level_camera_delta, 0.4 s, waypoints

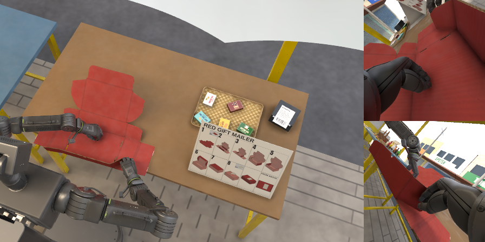R -210 1686 618, -26 79 55, -33 -61 72, 2, tips 12 32 105, 18 46 105, 3 46 105, -11 47 102, -23 49 92. L -364 1718 765, 0 100 1, -99 0 -10, 3, tips 14 -31 105, 18 -46 106, 3 -47 105, -10 -47 102, -23 -49 91. Base. Camera 2533, 4 89 45, 100 -4 0

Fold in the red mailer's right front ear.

R480495535496463497501t500500500i500500500m499502501r500500500l500500500 L497509497499500500509t507508502i501496501m500500500r500499500l500500500
